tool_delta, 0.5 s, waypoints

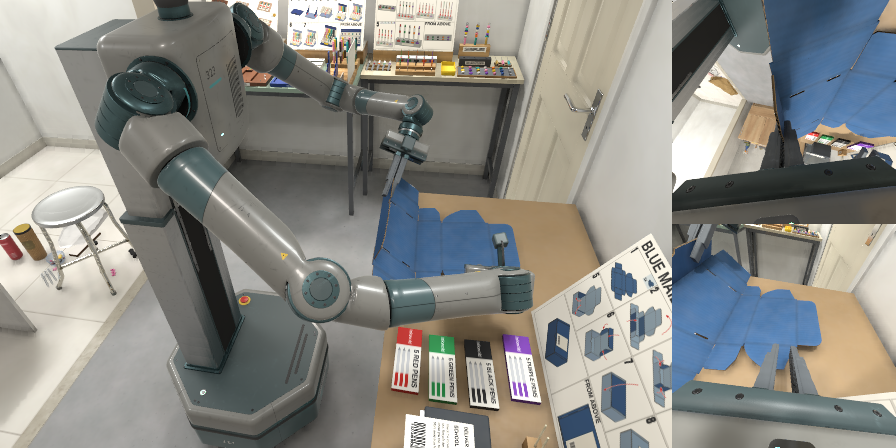R 327 734 701, 17 61 77, 98 -1 -20, 20. L 119 687 962, -37 60 -71, 91 37 -17, 3. Base. Camera 1590, -2 64 77, 100 4 0

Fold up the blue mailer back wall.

R493411444522515530544 L557541550500501500497 B501500500
